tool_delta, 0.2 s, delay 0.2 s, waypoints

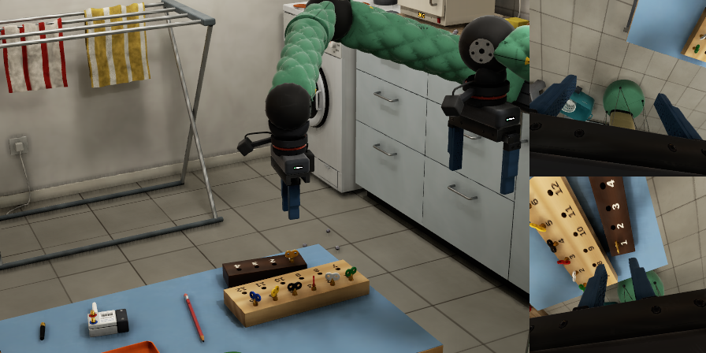R 29 693 1573, 0 100 0, -25 0 97, 32. L 327 524 1306, 0 100 0, -48 0 88, 110. Camera 1698, -1 37 93, 100 3 0

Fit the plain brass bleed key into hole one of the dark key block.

done
